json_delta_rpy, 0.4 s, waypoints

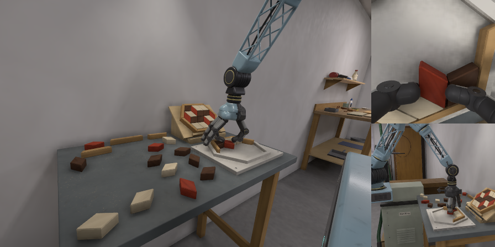R 550 -311 44, 1 0 -100, 63 78 1, 30, tips 0 -28 158, 30 106 170, 0 25 161, -30 106 171. Base. Camera 183 343 295, 68 -69 -24, -70 -71 7

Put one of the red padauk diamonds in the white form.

{"arm": {"position": {"x": 0.0, "y": -0.2, "z": -0.2}, "grip": 0.21, "thumb": {"thumb_x": 0.0, "thumb_y": -0.9, "thumb_z": 0.0}, "index": {"index_x": 0.0, "index_y": -0.7, "index_z": -0.1}, "middle": {"middle_x": 0.0, "middle_y": 0.6, "middle_z": -0.4}, "ring": {"ring_x": 0.0, "ring_y": 0.0, "ring_z": -0.1}}}
